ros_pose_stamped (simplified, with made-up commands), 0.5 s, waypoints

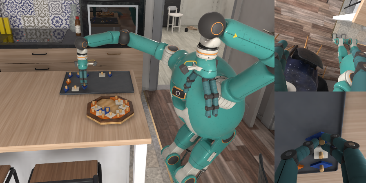R 595 -337 54, 1 5 -100, 21 98 5, 3, tips 0 -11 146, 12 10 147, -12 9 147. L 336 425 321, 0 0 -100, 0 -100 0, 126, tips 0 75 145, 12 -74 147, -12 -74 147. Base. Camera 752 968 702, -31 -82 -48, -94 34 3
right_pose: {position: {x: 0.5948, y: -0.3368, z: 0.0538}, orientation: {x: -0.107, y: -0.994, z: -0.027, w: 0.000}}
right_gripper: {position: 0.0034}
right_thumb: {thumb_x: 0.0000, thumb_y: -0.0108, thumb_z: 0.1460}
right_index: {index_x: 0.0115, index_y: 0.0103, index_z: 0.1470}
right_middle: {middle_x: -0.0115, middle_y: 0.0090, middle_z: 0.1470}
left_pose: {position: {x: 0.3360, y: 0.4249, z: 0.3211}, orientation: {x: 1.000, y: 0.000, z: 0.000, w: 0.001}}
left_gripper: {position: 0.1261}
left_thumb: {thumb_x: 0.0000, thumb_y: 0.0751, thumb_z: 0.1454}
left_index: {index_x: 0.0115, index_y: -0.0740, index_z: 0.1465}
left_middle: {middle_x: -0.0115, middle_y: -0.0741, middle_z: 0.1465}
base: {forward: 0.0000, left: 0.0000, turn_left: 0.000}

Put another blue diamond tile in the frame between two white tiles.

right_pose: {position: {x: 0.5744, y: -0.2730, z: 0.0854}, orientation: {x: -0.069, y: -0.997, z: -0.028, w: 0.000}}
right_gripper: {position: 0.0000}
right_thumb: {thumb_x: 0.0000, thumb_y: -0.0081, thumb_z: 0.1450}
right_index: {index_x: 0.0115, index_y: 0.0085, index_z: 0.1468}
right_middle: {middle_x: -0.0115, middle_y: 0.0069, middle_z: 0.1463}
left_pose: {position: {x: 0.3359, y: 0.4250, z: 0.3211}, orientation: {x: 1.000, y: 0.000, z: 0.000, w: 0.000}}
base: {forward: -0.0001, left: -0.0002, turn_left: 0.000}
